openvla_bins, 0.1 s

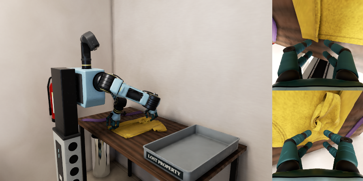R 121 225 1559, -4 76 65, -68 -50 53, 30, tips 19 -23 131, 19 23 131, -19 23 131, -19 -23 131. L -187 266 1385, -36 84 40, 54 54 -65, 29, tips 19 23 131, 19 -23 131, -19 -23 131, -19 23 131. Base. Camera 562, 0 -98 -18

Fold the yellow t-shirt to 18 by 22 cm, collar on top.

133 125 120 122 131 124 69 128 128 128 128 128 128 128 128 128 128 128 128 133 125 122 122 129 123 69 128 128 128 128 128 128 128 128 128 128 128 128 128 128 128
